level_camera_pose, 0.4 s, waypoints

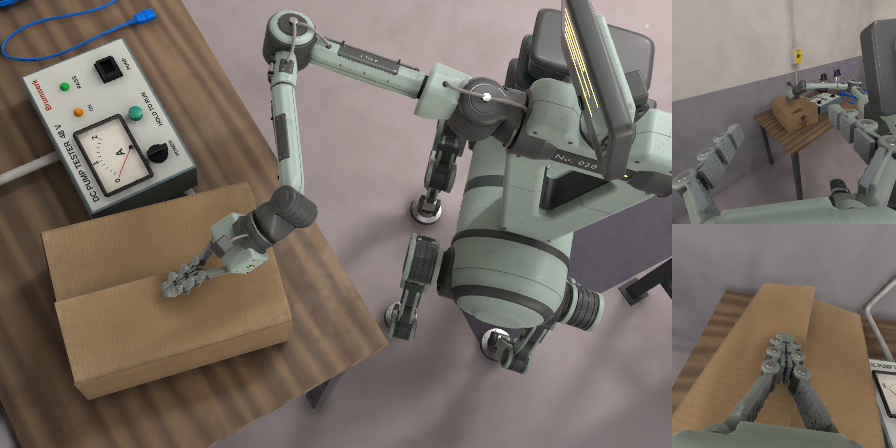R -109 1286 398, -75 55 -37, -45 0 89, 0. L 637 1039 341, -100 7 7, 6 -9 99, 116. Camera 1481, 11 92 37, 99 -12 0
R473821349425555463455500589000 L659760335400507507506491599116

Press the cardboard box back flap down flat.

R472829351426555462455500589000
